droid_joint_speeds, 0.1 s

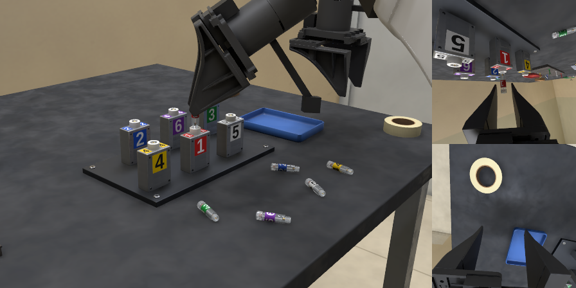R joints 0 26 95 58 90 0, 397 -301 79, 2 0 -100, 1 100 0, 75. L joints 46 60 41 72 145 82, 503 5 100, 64 52 -57, -63 77 -1, 26. Camera 132 534 295, 50 -78 -36, -84 -55 2

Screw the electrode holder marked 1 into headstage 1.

[0.00, 0.00, 0.00, 0.00, 0.00, 0.00, 0.00, 0.00, 0.19, -0.33, 0.24, 0.00, 0.08, 0.88]
